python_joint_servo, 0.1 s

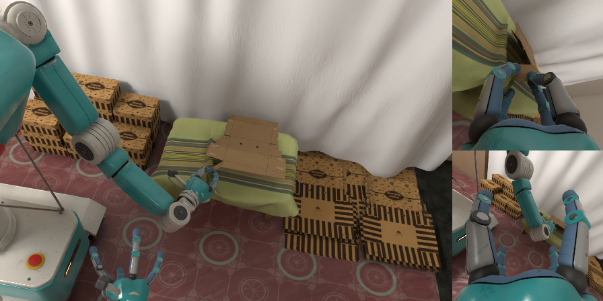R joints 43 23 -10 89 105 -88 32, 457 -71 445, -31 94 -15, 90 25 -35, 126, tips 0 -73 123, 72 0 123, 0 72 123, -72 0 123. L joints 58 -6 0 33 96 87 138, 582 306 265, 32 92 -20, -25 29 92, 37, tips 0 8 123, 24 0 126, 0 -43 123, -9 0 124. Torso joints 19. Camera 661 -401 1263, -4 63 -78, 99 15 7
right.servo_j([0.758, 0.400, -0.183, 1.560, 1.826, -1.543, 0.550])
right.gripper.move(0.126)
right.move_thumb(0.000, -0.073, 0.123)
right.move_index(0.072, 0.000, 0.123)
right.move_middle(0.000, 0.072, 0.123)
right.move_ring(-0.072, 0.000, 0.123)
left.servo_j([1.009, -0.103, 0.000, 0.569, 1.676, 1.514, 2.403])
left.gripper.move(0.037)
left.move_thumb(0.000, 0.008, 0.123)
left.move_index(0.024, 0.000, 0.126)
left.move_middle(0.000, -0.043, 0.123)
left.move_ring(-0.009, 0.000, 0.124)
torso.move(0.019)

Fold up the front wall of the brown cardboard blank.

left.servo_j([1.016, -0.103, 0.002, 0.555, 1.677, 1.514, 2.411])
left.gripper.move(0.035)
left.move_thumb(0.000, 0.005, 0.122)
left.move_index(0.023, 0.000, 0.126)
left.move_ring(-0.008, 0.000, 0.124)
